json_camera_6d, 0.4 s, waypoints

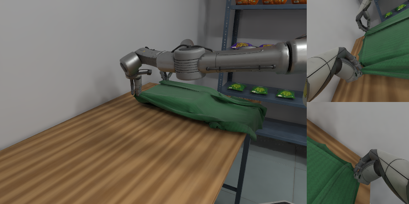R 80 -144 1450, -6 92 40, -85 -26 46, 0, tips 18 47 131, 25 62 134, 6 61 134, -11 58 132. L -82 -44 1229, 0 88 48, -3 48 -88, 0, tips 18 -46 133, 25 -62 135, 6 -62 135, -11 -57 131. Base. Camera 475, 0 -93 -36
{"right": {"position": [0.080, -0.144, 1.450], "rotation": [-0.522, 0.310, -0.795, -0.851, -0.257, 0.458], "gripper": 0.000, "thumb": [0.018, 0.047, 0.131], "index": [0.025, 0.062, 0.134], "middle": [0.006, 0.061, 0.134], "ring": [-0.011, 0.058, 0.132]}, "left": {"position": [-0.082, -0.044, 1.229], "rotation": [0.999, 0.012, -0.029, -0.032, 0.481, -0.876], "gripper": 0.000, "thumb": [0.018, -0.046, 0.133], "index": [0.025, -0.062, 0.135], "middle": [0.006, -0.062, 0.135], "ring": [-0.011, -0.057, 0.131]}, "base": [0.000, 0.000, 0.000]}

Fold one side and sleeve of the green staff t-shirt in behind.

{"right": {"position": [0.076, -0.145, 1.452], "rotation": [-0.522, 0.307, -0.796, -0.850, -0.261, 0.457], "gripper": 0.000, "thumb": [0.018, 0.057, 0.128], "index": [0.023, 0.054, 0.131], "middle": [0.006, 0.058, 0.133], "ring": [-0.011, 0.058, 0.132]}, "left": {"position": [-0.086, -0.047, 1.232], "rotation": [1.000, 0.012, -0.026, -0.028, 0.484, -0.874], "gripper": 0.000, "thumb": [0.019, -0.058, 0.127], "index": [0.024, -0.053, 0.132], "middle": [0.006, -0.056, 0.132], "ring": [-0.011, -0.057, 0.132]}, "base": [0.001, 0.000, 0.000]}
